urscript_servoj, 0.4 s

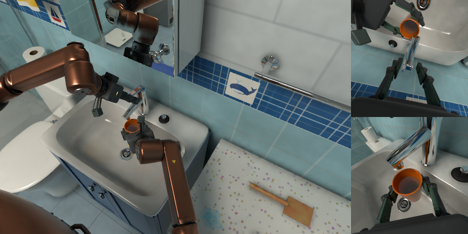R joints 38 11 -35 83 -136 49 -17, 612 183 44, 44 69 -57, 85 -53 0, 62. L joints 55 54 -34 108 -131 89 -130, 647 200 199, 58 0 -81, 0 100 0, 48. Torso joints 398. Camera 228 -275 857, 52 33 -79, 53 -85 -1
servoj([0.6679, 0.1942, -0.6057, 1.4442, -2.3705, 0.8625, -0.3040]) # right
rq_move(140) # right
servoj([0.9590, 0.9383, -0.5963, 1.8904, -2.2841, 1.5600, -2.2673]) # left
rq_move(166) # left
set_torso([0.398])

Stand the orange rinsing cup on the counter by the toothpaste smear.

servoj([0.5404, 0.3592, -0.5200, 1.7405, -2.4240, 0.9706, -0.1551]) # right
rq_move(155) # right
servoj([0.9660, 0.9485, -0.5925, 1.9127, -2.2544, 1.5952, -2.2568]) # left
